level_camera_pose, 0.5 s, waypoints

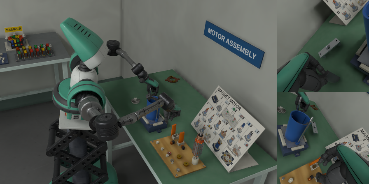R 199 989 1266, 0 100 0, 50 0 87, 25, tips 15 27 124, 23 67 126, 6 67 126, -10 40 66, -21 39 59. L 130 1075 1629, 0 100 0, -100 0 -8, 0, tips 15 -38 124, 16 -57 125, 7 -44 71, -10 -40 63, -21 -40 56. Base. Camera 1161, 2 54 84, 100 -3 0
R550747567500600500550500587025t500500500i500500500m500500500r500500500l500500500 L533769657500600500400500492000t500500500i500500500m500500500r500500500l500500500 B500500500

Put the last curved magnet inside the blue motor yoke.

Rl500500499 L533767657500600501400500492000t505471486i506527486m500500495r500500495l500500496
